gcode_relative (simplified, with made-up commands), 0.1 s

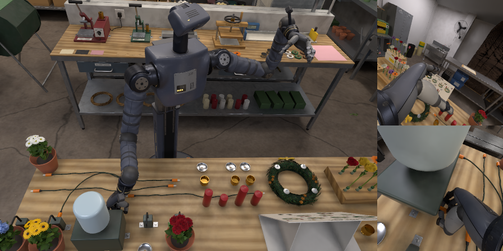R 459 -485 43, 42 9 -90, -41 -87 -28, 1, tips 14 38 105, 18 62 109, 6 46 62, -10 44 56, -23 42 51. L 381 380 607, 48 -78 -40, -88 -44 -20, 96, tips 15 12 123, 21 -106 124, 4 -106 125, -13 -107 122, -28 -104 102. Base. Camera 993 -513 1114, -60 38 -71, 48 88 7

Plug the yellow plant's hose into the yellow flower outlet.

T1 G91 G1 X0.0 Y0.0 Z0.0 A0.0 B0.0 C0.0 S0.0
